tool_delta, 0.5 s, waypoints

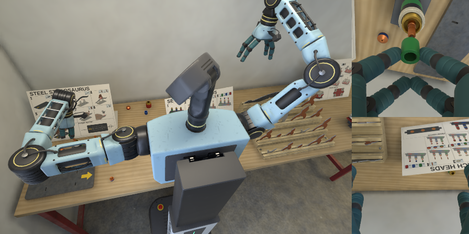R 364 390 738, 0 100 0, -98 0 -21, 112, tips 19 -66 131, 19 66 131, -19 66 131, -19 -66 131. L -495 736 536, -26 95 -15, 51 0 -86, 15, tips 19 15 131, 19 -16 131, -19 -6 128, -19 6 128. Base. Camera 922, 3 74 68, 100 -5 0

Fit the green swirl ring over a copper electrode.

R499501500 L503500507502501506485t500491497i500515494m500505498r500495498 B500500500
